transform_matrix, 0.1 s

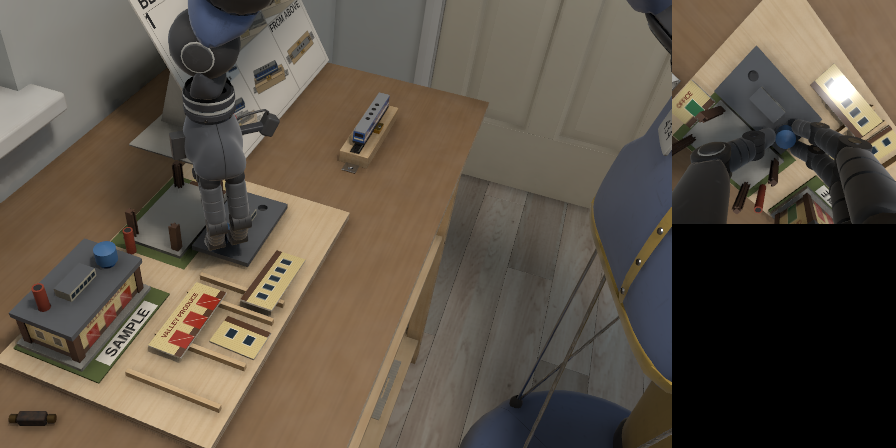R 720 10 58, -1 1 -100, -44 90 1, 19, tips 0 -22 177, 15 19 178, -15 19 178. Camera 562 670 667, 0 -74 -67, -100 -6 6
matrix: -0.896 -0.445 -0.006 0.720 -0.445 0.896 0.008 0.010 0.002 0.009 -1.000 0.058; gripper: 0.019; thumb: 0.000 -0.022 0.177; index: 0.015 0.019 0.178; middle: -0.015 0.019 0.178

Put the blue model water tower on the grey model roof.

matrix: -0.884 -0.468 -0.006 0.719 -0.468 0.884 0.000 0.011 0.005 0.003 -1.000 0.075; gripper: 0.031; thumb: 0.000 -0.030 0.177; index: 0.015 0.028 0.178; middle: -0.015 0.028 0.178
